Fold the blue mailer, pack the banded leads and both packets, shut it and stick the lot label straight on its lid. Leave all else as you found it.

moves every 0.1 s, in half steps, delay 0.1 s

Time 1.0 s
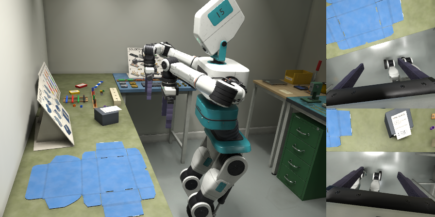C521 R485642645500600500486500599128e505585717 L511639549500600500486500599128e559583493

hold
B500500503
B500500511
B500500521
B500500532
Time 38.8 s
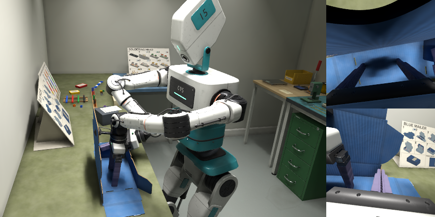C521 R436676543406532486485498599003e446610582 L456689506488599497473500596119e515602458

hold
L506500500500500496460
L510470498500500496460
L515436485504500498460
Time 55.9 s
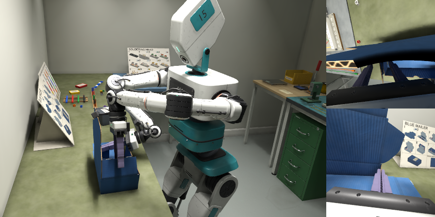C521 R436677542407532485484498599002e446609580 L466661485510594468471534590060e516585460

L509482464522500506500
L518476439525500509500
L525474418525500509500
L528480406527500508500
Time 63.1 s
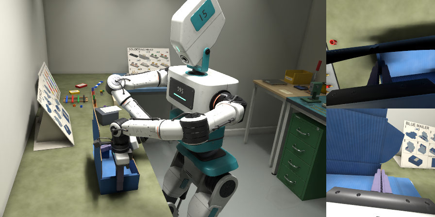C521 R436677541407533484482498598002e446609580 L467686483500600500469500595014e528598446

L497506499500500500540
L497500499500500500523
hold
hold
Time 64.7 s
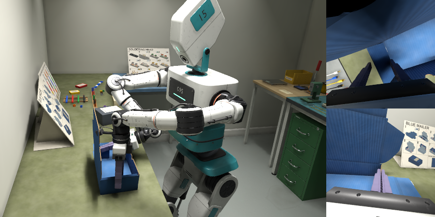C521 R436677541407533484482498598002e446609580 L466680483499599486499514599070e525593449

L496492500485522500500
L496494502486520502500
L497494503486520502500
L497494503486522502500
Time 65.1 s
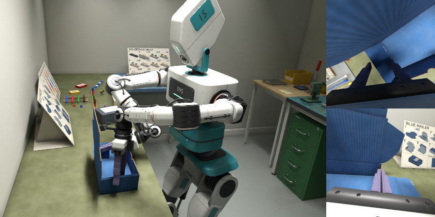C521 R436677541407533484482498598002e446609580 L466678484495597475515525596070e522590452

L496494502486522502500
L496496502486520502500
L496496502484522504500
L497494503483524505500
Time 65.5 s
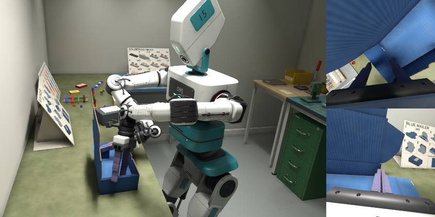C521 R436677541407533484482498598002e446609580 L465676485488593466529537588070e520588455

L496494506482524503500
L494494507482526503500e490482517
L492494508486528502500e495480513
L491498504489526500500
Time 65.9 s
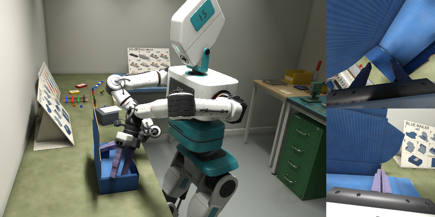C521 R436677541407533484483498598002e446609580 L465675485477587456544549575070e518585458

L490502496491524499500
L489504494490526497500
L491504493493528499500
L498504490496528500500
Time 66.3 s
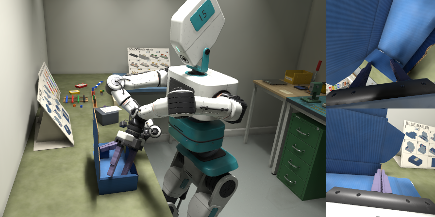C521 R436677541407533484483498598002e446609580 L463675485469584456558554561070e518583459

L504506488498530501500
L506506489500528500500
L505506487499524498500
L506506482497520499500
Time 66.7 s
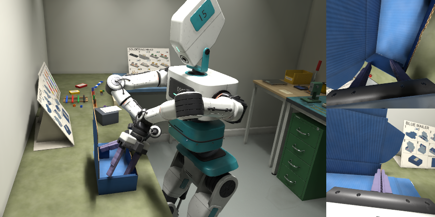C521 R436677541407533484482498598002e446609580 L463675484459584463569555547070e524582453

L504504483497514499500
L505506487499508498500
L507514486499504498500
L507524486497502497500
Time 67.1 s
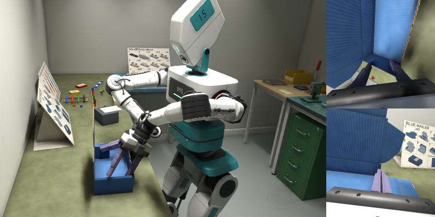C521 R436677541407533484482498598002e446609580 L464675483455583468573555540069e528582449

L505528487e493506503
hold
hold
hold
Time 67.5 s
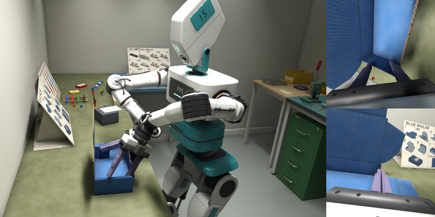C521 R436677541407533484482498598002e446609580 L464676483454583468574555539068e528582449

hold
L508528488505500487500
L510530492512502478500
L510532494518502469500
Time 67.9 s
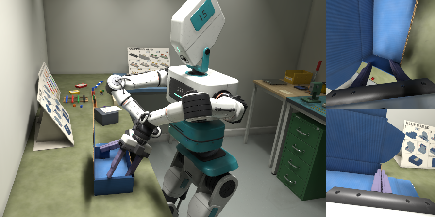C521 R436677541407533484482498598002e446609580 L464676483457585470576552539069e529582449

L508534494520502466500
L507536495520500466500
L507538497519500466500
L506540498519498466500
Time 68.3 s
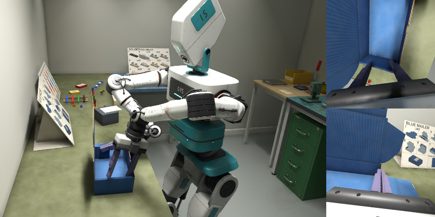C521 R436677541407533484482498598002e446609580 L465675483472594481584534542070e531580448

L506542500518498469500
L506544500514498477500
L504544500
L503532503508498484500e485514506
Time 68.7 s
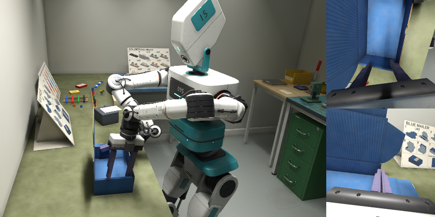C521 R436677541407533484482498598002e446609580 L465674484482597487587522545069e531581448

L503520507510498483500e484508509
L503518507
hold
hold
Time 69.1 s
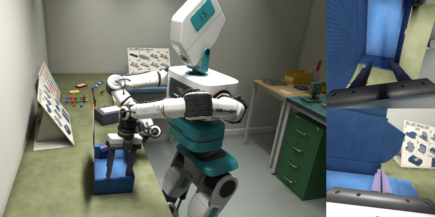C521 R436677541407533484482498598002e446609580 L465673484486598488587518546070e530580449

L496526500502508499500
L493530494498514505500
L494534492500516504500
L499538492502514499500
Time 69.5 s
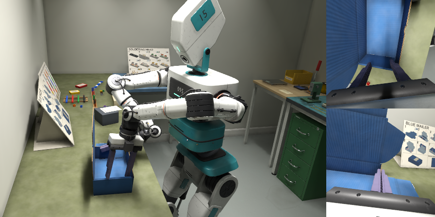C521 R436677542407533484482498598002e446609580 L464674483480597487589524540069e531580448

L504540494505510491500
L506544493507506484500
L506548493506504482500
L507552495507504480500
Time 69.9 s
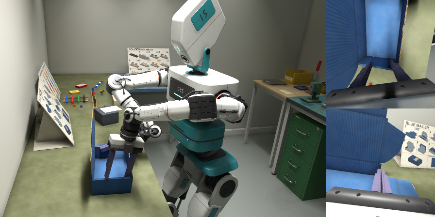C521 R436677542407533484482498598002e446609580 L464674483478597489590525536070e532581447

L508554494506504478500
L508558494506504478500
hold
hold
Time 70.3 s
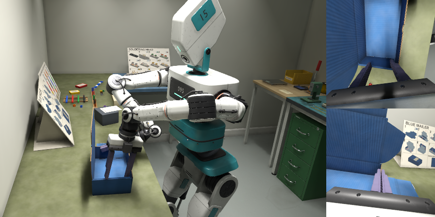C521 R436677542407533484482498598002e446609580 L464674483480597489591522536070e532582447

hold
L508554494506502482500
L507538497506498482500
L506520500508494482500
L506518500507494484500
hold
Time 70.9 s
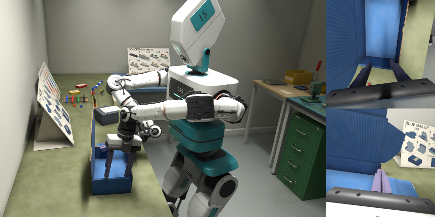C521 R436677542407533484483498598002e446609580 L464673483484598490591519538070e531582447

L506520498
hold
L506522498
L500528500503498492500
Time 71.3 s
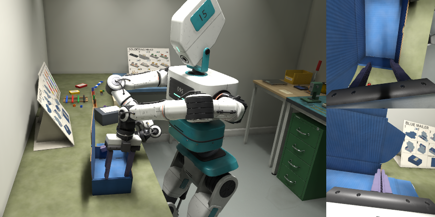C521 R436677542407533484483498598002e446609580 L464673483485598490591518538070e531582448

L496534500
L496540500505498491500
L498546501506498489500
L500552500508498488500e484522504
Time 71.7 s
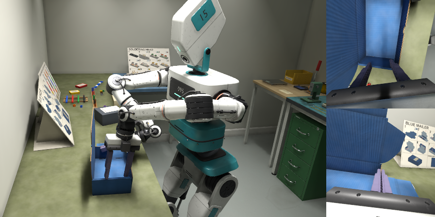C521 R436677542407533484483498598002e446609580 L463673483485598490590518539068e530582448

L500556500509500485500
L500558500
L500562500
hold
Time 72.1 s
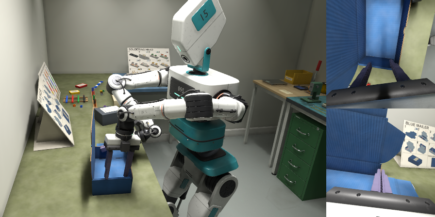C521 R436677542407533484483498598002e446609580 L463673483486598490590517540067e529582449

R492506497501500497500e504494494 L492506497501500497500
L492506497501500497500
R495506498
hold
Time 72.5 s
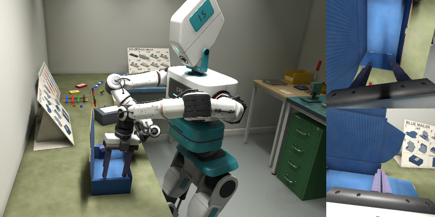C521 R435677541407534483482499598002e446608580 L462673482484598488590519540070e529581449

L504510498505500496497
hold
R498508501 L503510497501496497500
R499510503504502500500 L495510493498488501500
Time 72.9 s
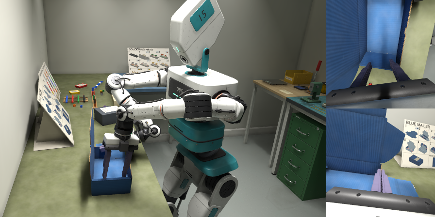C521 R435677541407534483482499598002e446607580 L461673482485598490590518540068e530581449

R500514504506502500500 L489508489497480503500
R500516504507504497500 L488510487497478503500
R500518504509504496500 L491512489495480504500
R500522506 L491514489493480505500
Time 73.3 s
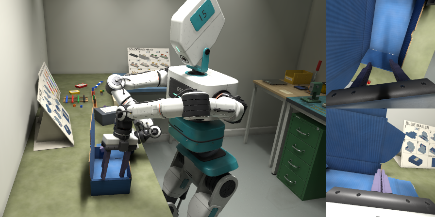C521 R436677541407533484483498599002e446608579 L460673481483597486583522550067e528581450

R501524508508504494500 L491518489493480503500
L489524489491478504500
L489530489488478507500
R500524506508502494500 L492536490486482508500
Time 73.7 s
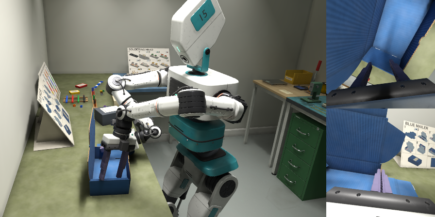C521 R436677542407532485483498599003e446609579 L457674481480595476574530560066e525580453

L494542490484482509500
L495544489481480512500e465508532
L495546487480480515500e461512538
L494546485482482514500
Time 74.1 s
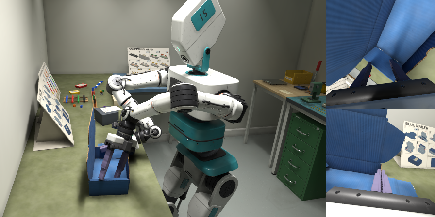C521 R436677542407532485483498599002e447609579 L456676481471586459561550562067e519579460

L496544484485488511500
L501540482494506502500
L507538480504522494500e524520458
L509536479511528489500e540524438
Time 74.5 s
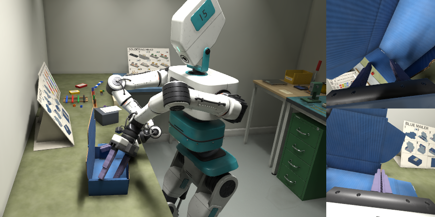C521 R436677542407532484483498598002e447609579 L455677480461576449554564554069e513580466

L511534478512528487500e545520441
L511534478509524485500e541522448
L510534477507520484500e537526454
L511534478507516484500e531518466
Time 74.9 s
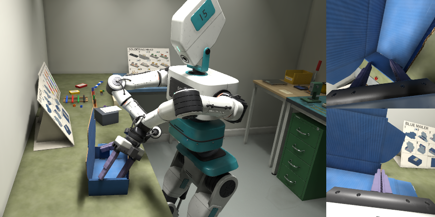C521 R436677542407532484483498599002e447609579 L456677480451578461566562542069e522582455

L511534478507510484500e521510478
L511532478505502485500
hold
hold
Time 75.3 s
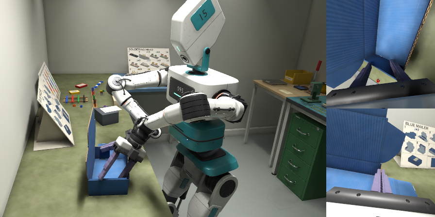C521 R436677542407532484483498599002e447609579 L456677479449580468572560536069e527583450

L508518492501508491500
L508506503500518496500
L508500514499506498500
L504496520497486499500
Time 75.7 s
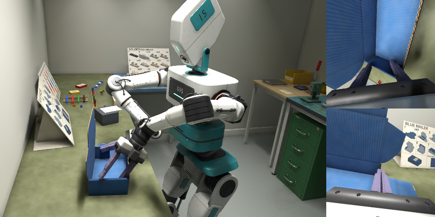C521 R436677541406532485484498599002e447609579 L457677480446579472573561531067e530583448

L494496522496478502500
L491500515496476502500
L489500511496478502500
L487500512496480502500
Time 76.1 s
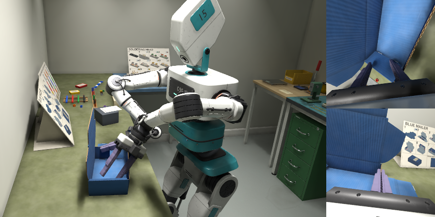C521 R436677541406532485483498599002e447609579 L456676484450578462566563541067e523584453

L477502507497476503500
L470504500499472503500
L472508494498480501500
L480512489500490500500e488506513
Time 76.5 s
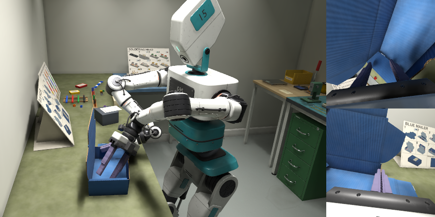C521 R436677541406532485483498599002e447609579 L451676485456576451556565551067e515586461

L492512482
L501510476
L506508474
L512508465
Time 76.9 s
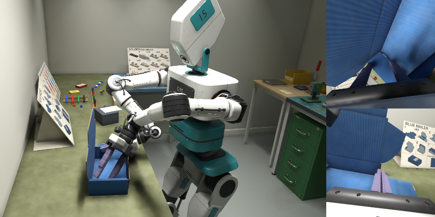C521 R436677542407532485483498599002e447609579 L450677483456576452555565552067e514587462

R497522508 L514508460
L516508461
L521506461497494497500
L521506461
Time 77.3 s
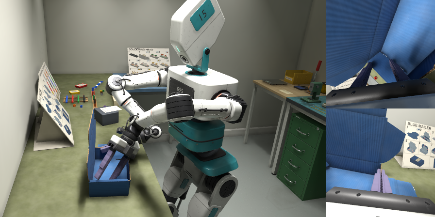C521 R437677540407532482480498598004e447608579 L451677480455576453556565551066e517587458

L520506464497496497500
L511506485499504498500
L503502497499518498500
L499500503501530497500
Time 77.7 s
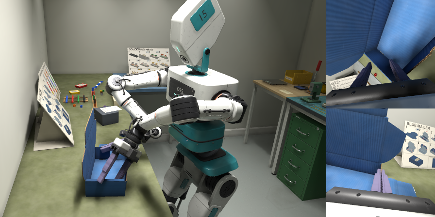C521 R437677541407532483482498598002e447609579 L455677475454575453558565549067e520586455

L500500504501532497500e533484476
L501502508500532496500
L501504508500530494500e532502474
L500506506500526496500e532516472
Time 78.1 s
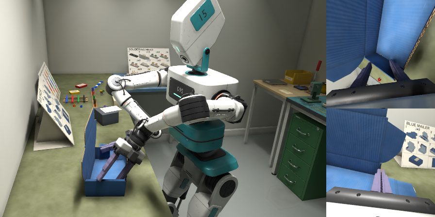C521 R437677541407533484482498598002e447609579 L454677477445577466568564535067e527584450

L501506502500516496500
hold
hold
L497510499501508491500
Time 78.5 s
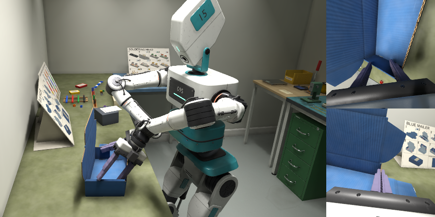C521 R437677541407533484482498598002e447609579 L454677477444578472572563530067e531585446

L493512499505514485500
L495518498506512482500
L498522496503506481500
L501526497503504481500
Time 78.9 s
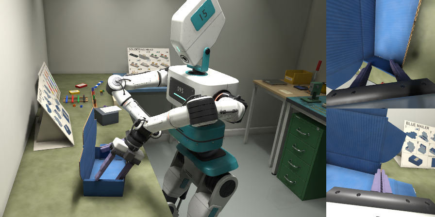C521 R437677541407533484482498598002e447609579 L453676477448582478578557526069e533583446

L503532497505502481500
L506536498506502478500
L506538498506502474500
L506542498510502468500
